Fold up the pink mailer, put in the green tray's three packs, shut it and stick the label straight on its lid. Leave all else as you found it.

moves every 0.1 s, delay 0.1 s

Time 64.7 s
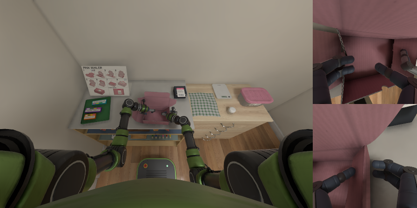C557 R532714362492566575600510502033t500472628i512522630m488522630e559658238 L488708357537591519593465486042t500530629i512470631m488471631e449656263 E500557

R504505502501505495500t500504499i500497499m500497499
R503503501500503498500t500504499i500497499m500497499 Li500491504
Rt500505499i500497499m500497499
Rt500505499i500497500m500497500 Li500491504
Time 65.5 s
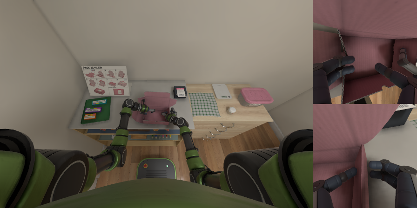C557 R533715362500564577600505497022t500477627i512516628m488516628e560658236 L488708357537591519593465486041t500530629i512471631m488471631e449656263 E500557

Rt500508497
Ri500497500m500497500
Rt500508497
Rt500508497i500498500m500498500
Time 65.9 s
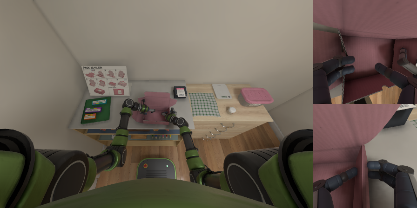C557 R533715362500564577600504497017t500478627i512512628m488512628e560658236 L489708357537591518593465486041t500530629i512471631m488472630e449656263 E500557

Rt500509498
R503501500500500500500i500497500m500497500
hold
Ri500498499m500498499
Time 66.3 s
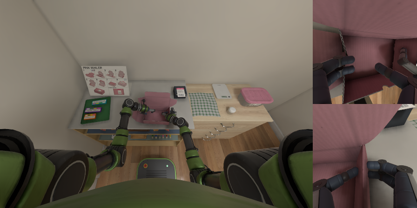C557 R533715362500564577600504496014t500480628i512511629m488512628e560658236 L488708357537591518593465486041t500530629i512471631m488472630e449656264 E500557

Rt500508497m500498499 Lm500497501
R502503501 L500506498
R501504501500501500500 L499504497
R500508501 L499503497m500497502
R501512501500502499500
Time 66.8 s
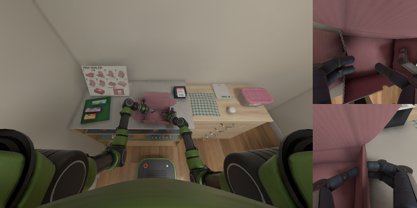C557 R533715362500564577600504496014t500480628i512511628m488512628e560658236 L488708357537591518593465486042t500530629i512470631m488471630e449656264 E500557

R501516501500502498500t500506497 L500504498
R501518500499503497500m500497499 Li500495503
R501518500 Li500496502
Rt500505500i500497500 Li500497502m500499500
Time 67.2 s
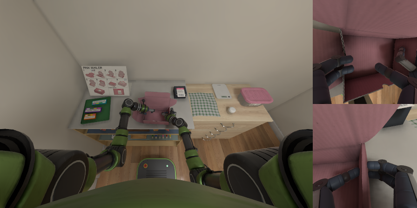C557 R533717363503564577600503494011t500483625i512512628m488512628e560658237 L488708357537591518592465486044t500530629i512467632m488470631e449656264 E500557

Ri500497500m500496500 Li500498501
Rt500504499i500496499m500496499
R500513501t500504499i500496499m500495499 Li500499501
R500515501505499499500i500495499 Li500499501
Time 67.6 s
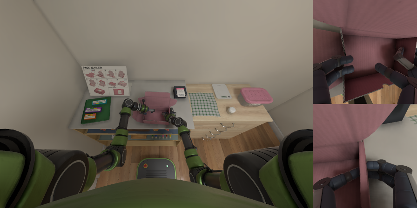C557 R533719363506567574600501491006t500487626i512510628m488511628e560658239 L488708357538591518592464486043t500530629i512468632m488471631e449656264 E500557

R500517501m500495499 Li500499501
R499520501504500499500t500503499 Li500499501
R499521500t500504499i500495499m500495499 Li500500501
Li500501500
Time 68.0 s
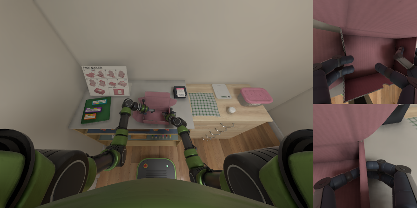C557 R534719364508566574600498491005t500488626i512510628m488509628e560658239 L488708357538591518592464486043t500530629i512469632m488471631e449656265 E500557

hold
R499521500504501504500 Li500501499
R499517500 Li500502498
R498509500504500505500
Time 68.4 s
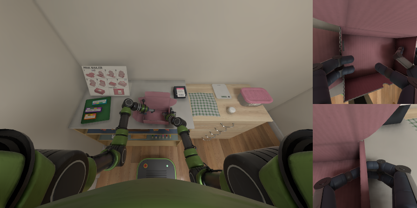C557 R534719364508567574600496492005t500488626i512510629m488509629e560658240 L488708357538591518592464486042t500530629i512470632m488471630e449656265 E500557

R499507500
L501504500499500499500m500498502
hold
R499506501 Lm500497502
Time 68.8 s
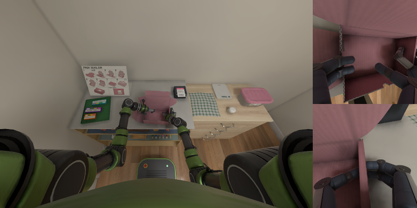C557 R534719363507567573600500490005t500488626i512509629m488510629e560658238 L488708356538591517592464486041t500530629i512472630m488472630e449656264 E500557

Li500500501
hold
L500503499m500499501
L498500500500499500500t500497499i500501500m500502500
L496497500501499500500t500494498i500503499m500504499
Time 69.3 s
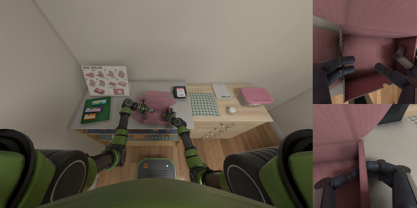C557 R534719363507567574600500490005t500488627i512510629m488510629e560658238 L488708357538591517592464486040t500529629i512472630m488472630e449656264 E500557

L495494500501498501500t500491496i500506498m500506498
L494492500502498501500t500493498
L493490501501498502500t500493498i500506499m500506499
L493490501502498502500t500503503i500499502m500499502
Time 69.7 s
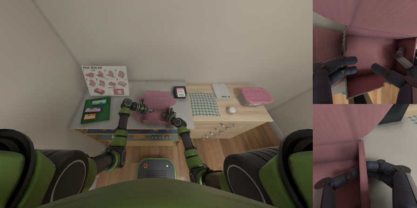C557 R534719362507567574600500491005t500488627i512510629m488510629e560658238 L486706356536591519593466488026t500521626i512477629m488478629e449656262 E500557

L492488501502498501500t500499503i500503502m500503502
L488486501502497500500i500503502
L480477502503495496500t500500501i500501500m500501500
L470473502504494492500t500496499i500503499m500503499
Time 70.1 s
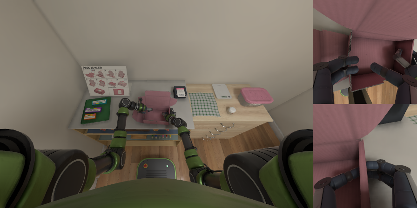C557 R534719362507567574600500491005t500488627i512510629m488510629e560658238 L482702357535591522594467490022t500520629i512480631m488480631e448656260 E500557

L457478503504493489500t500499500i500501500m500501500
L448488504504494488500t500497498i500503499m500503499
L443496504503495488500t500501501i500501501m500500501
L442500504503496488500
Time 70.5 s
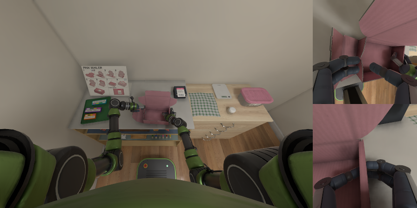C557 R534719363507567574600501491005t500488627i512510629m488510629e560658238 L468695358544585529589456495019t500518628i512482630m488482630e446657258 E500557

L443506504503497488500
L447514504503498489500
L456528504502499490500
L468541503501501492500
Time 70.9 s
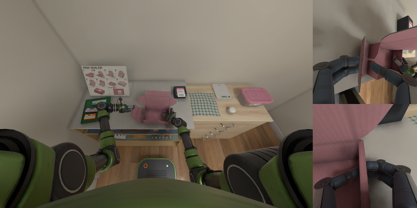C557 R534719363507567574600500491005t500488627i512510629m488510629e560658238 L450697359554577534582444496020t500519630i512482631m488482631e440656262 E500557

L481552502501501495500
L492551501
L498536500500500499500
hold
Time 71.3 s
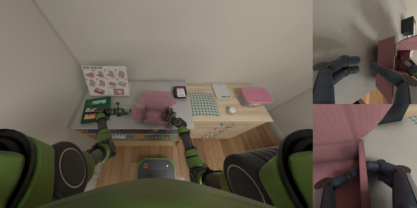C557 R534719362507567574600500491005t500488627i512510629m488510629e560658238 L443713360560572534578438494020t500519630i512482631m488482631e434653270 E500557

hold
hold
hold
L512501500500501501500
L524502499
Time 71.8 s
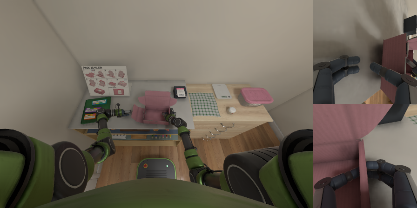C557 R534719363507567574600500491005t500488627i512510629m488510629e560658238 L443716359560572534578438494020t500519630i512482631m488482631e433652272 E500557

L534503498500501501500
L537502497500501501500
L536498498500503499500
L535493498501506497500
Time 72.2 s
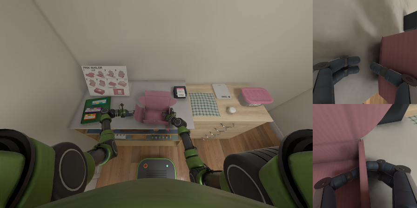C557 R534719362507567574600500491005t500488627i512510629m488510629e560658238 L452717359559573533579439493020t500519630i512482631m488482631e437654269 E500557

L531488501501508494500
L529486501501510493500t500504500i500496500m500497500
L525484503501510493500t500505500
L522485503501509495500t500505500m500497500
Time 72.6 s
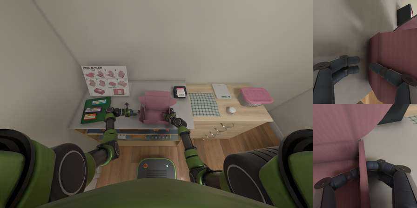C557 R534719363507567574600500491005t500488627i512510629m488510629e560658238 L463713359566570529575435487021t500520629i512481631m488481631e439654270 E500557

L521486503500507497500t500506500i500496500m500496500
L521488503500505500500t500507500m500496500
L523492502500504503500t500508500i500496500m500495500
L524497502501503506500i500497499
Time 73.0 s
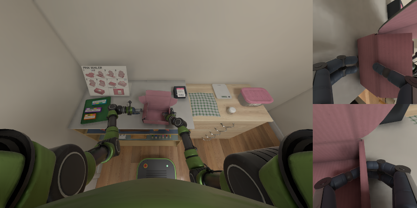C557 R534719362506567574600501491005t500488627i512510629m488510629e560658238 L470708359571567523571432480032t500526629i512476631m488477631e440653273 E500557

L525502499503500511500
L525505498507498515500
L520507498511495516500t500501501
L513506501514494516500t500500501
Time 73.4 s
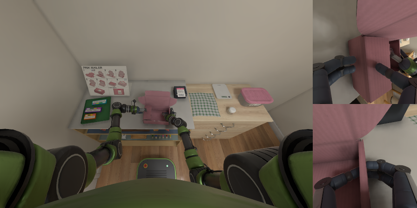C557 R534719362507567574600500491005t500488627i512510629m488510629e560658238 L478708359564573524577441477040t500531629i512474630m488473631e444654269 E500557

L507506504515493515500t500499501
L503506506516493514500t500501500
L502507507516492513500t500497499i500503500m500504499
L501508508516491513500t500496499
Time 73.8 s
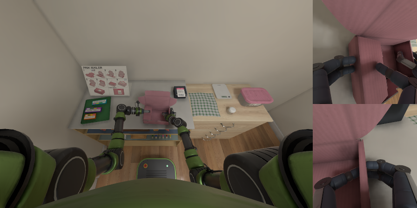C557 R534719363507567574600500490005t500488627i512510629m488510629e560658238 L481710361548578541588459475041t500531629i512473630m488472631e447657259 E500557

L500508508516490512500
L500508508516490512500i500502499m500503499
L498508507516491511500t500497499i500502499
L498508507515491510500i500502500m500502500
